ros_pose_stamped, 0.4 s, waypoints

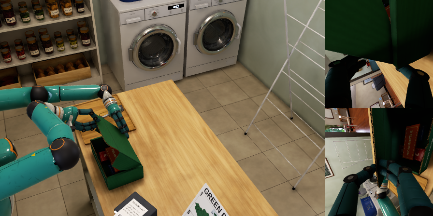R 499 37 1099, 84 0 -55, -55 0 -84, 1, tips 0 -11 146, 12 8 147, -12 7 147. L 632 82 946, 10 -93 -36, 22 37 -90, 58, tips 0 38 145, 12 -37 147, -12 -37 147. Base. Camera 334 -995 2044, 31 69 -65, 91 -40 0
right_pose: {position: {x: 0.4986, y: 0.0373, z: 1.0995}, orientation: {x: -0.622, y: 0.621, z: -0.338, w: 0.336}}
right_gripper: {position: 0.0013}
right_thumb: {thumb_x: 0.0000, thumb_y: -0.0110, thumb_z: 0.1463}
right_index: {index_x: 0.0115, index_y: 0.0077, index_z: 0.1472}
right_middle: {middle_x: -0.0115, middle_y: 0.0072, middle_z: 0.1469}
left_pose: {position: {x: 0.6318, y: 0.0816, z: 0.9463}, orientation: {x: 0.063, y: 0.822, z: -0.556, w: 0.105}}
left_gripper: {position: 0.0579}
left_thumb: {thumb_x: 0.0000, thumb_y: 0.0382, thumb_z: 0.1455}
left_index: {index_x: 0.0115, index_y: -0.0367, index_z: 0.1469}
left_middle: {middle_x: -0.0115, middle_y: -0.0370, middle_z: 0.1467}
base: {forward: 0.0000, left: 0.0000, turn_left: 0.000}

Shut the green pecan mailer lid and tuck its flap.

right_pose: {position: {x: 0.4833, y: 0.0381, z: 1.0658}, orientation: {x: -0.538, y: 0.538, z: -0.459, w: 0.459}}
right_gripper: {position: 0.0000}
right_thumb: {thumb_x: 0.0000, thumb_y: 0.0171, thumb_z: 0.1306}
right_index: {index_x: 0.0115, index_y: -0.0122, index_z: 0.1376}
right_middle: {middle_x: -0.0115, middle_y: -0.0082, middle_z: 0.1386}
left_pose: {position: {x: 0.6318, y: 0.0815, z: 0.9462}, orientation: {x: 0.063, y: 0.822, z: -0.556, w: 0.105}}
left_thumb: {thumb_x: 0.0000, thumb_y: 0.0375, thumb_z: 0.1455}
left_index: {index_x: 0.0115, index_y: -0.0361, index_z: 0.1469}
left_middle: {middle_x: -0.0115, middle_y: -0.0364, middle_z: 0.1467}
base: {forward: -0.0001, left: 0.0000, turn_left: 0.000}
